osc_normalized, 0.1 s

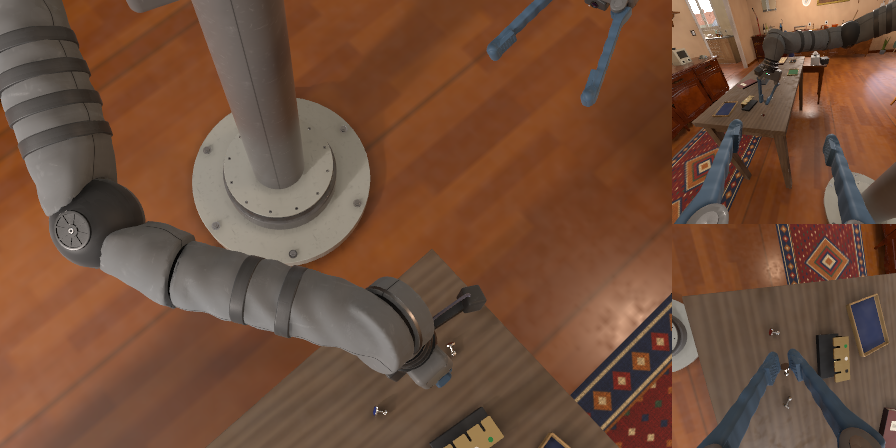R 664 50 62, 23 28 -93, 92 26 31, 13. L 379 309 229, 50 -77 -39, -87 -43 -25, 124. Camera 651 -96 904, -26 11 -96, 38 92 0

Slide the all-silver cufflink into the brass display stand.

[0.036, 0.016, 0.013, 0.152, -0.018, -0.127, 0.82, 0.000, 0.000, 0.000, 0.000, 0.000, 0.000, -1.00]
